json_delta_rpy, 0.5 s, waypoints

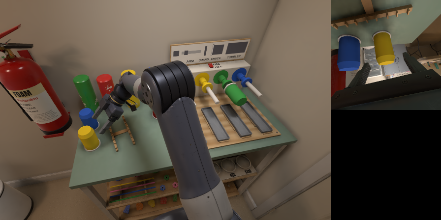R 521 320 121, -24 70 -67, -93 -36 -4, 86. Base. Head -12 44. Camera 22 137 637, 70 -15 -70, -21 -98 0

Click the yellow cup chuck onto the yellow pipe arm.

{"arm": {"position": {"x": -0.1, "y": 17.0, "z": -6.6}, "rotation": {"roll": 1.2, "pitch": 2.3, "yaw": -0.6}}}
